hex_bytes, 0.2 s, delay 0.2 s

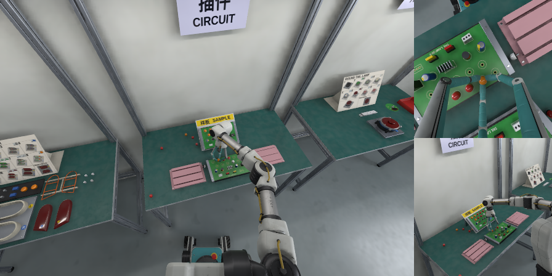R 80 1082 584, -9 97 -24, -71 11 70, 13, tips 0 -13 199, 11 6 199, -12 6 198. Base. Camera 1881, 0 81 58, 100 0 0

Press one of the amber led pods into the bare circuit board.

7F28047FB800800800BEA800800800800800800800800800800800800
